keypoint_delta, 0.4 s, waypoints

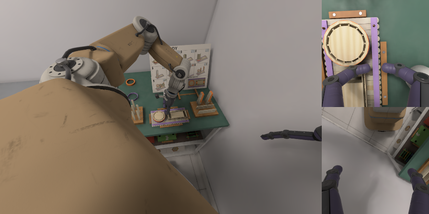R 364 318 65, 0 100 0, -57 0 82, 126, tips 0 -74 146, 0 74 147. L 22 572 405, -23 97 -3, -13 0 99, 19, tips 0 19 130, 0 -17 131. Base. Head 55 53. Camera 585, 0 80 60, 100 0 0

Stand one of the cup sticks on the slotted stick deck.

R500500500i500500500 L500449500501501495500501504t500499500i500500500 B500500500 E499500
